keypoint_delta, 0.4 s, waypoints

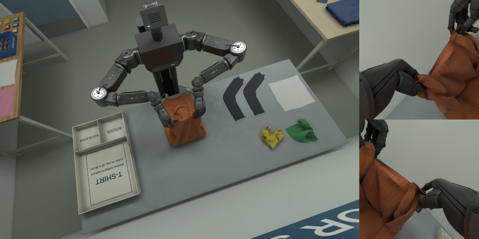R -121 946 330, 21 92 -34, 48 -40 -78, 0, tips 19 57 95, 16 67 105, 5 27 98, -11 48 102, -23 50 91. L 48 946 384, 3 92 -40, -6 40 91, 2, tips 12 -31 104, 18 -46 106, 4 -46 107, -11 -39 103, -24 -40 92. Base. Camera 1187, -6 93 35, 100 7 0

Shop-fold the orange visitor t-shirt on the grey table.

R500500501t499516486i500480496m500499499r500501500l500500500 L500500501500497496499501504t507458472i497528485m501516491r500501500l500500500 B398500500
